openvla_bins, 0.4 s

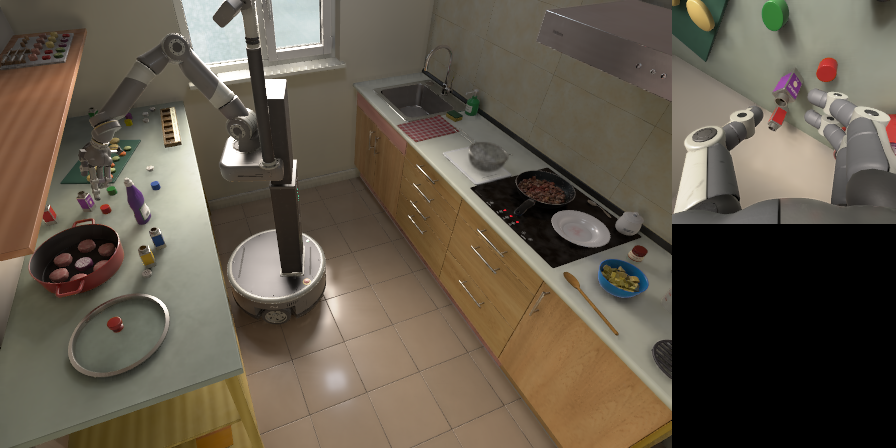R -1020 -188 1606, -53 69 50, 67 70 -26, 57, tips 0 -41 176, 30 39 178, 0 39 178, -30 122 159. Base. Camera 1122, 0 -73 -68

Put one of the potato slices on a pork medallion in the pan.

97 92 189 139 124 132 96 128 128 128 128 128 128 128 128 128 128 128 128 128 128 128
